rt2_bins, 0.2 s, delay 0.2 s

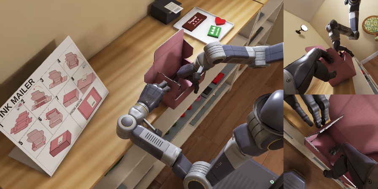R 438 8 825, -20 -1 -98, 97 16 -20, 63, tips 15 8 124, 23 85 125, 6 86 125, -10 41 66, -21 39 60. L 474 135 881, 12 -75 -65, 2 65 -76, 31, tips 15 -23 124, 23 -67 125, 6 -70 125, -10 -41 66, -21 -39 59. Base. Camera 82 767 1816, 38 -48 -79, -77 -63 1

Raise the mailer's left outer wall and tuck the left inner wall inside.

0 128 128 128 128 128 128 84 128 128 128 128 128 128 128 128 128 128 128 128 128 128 128 128 126 125 156 128 130 245 130 112 123 126 136 125 128 135 125 128 128 126 128 128 126 128 128 128
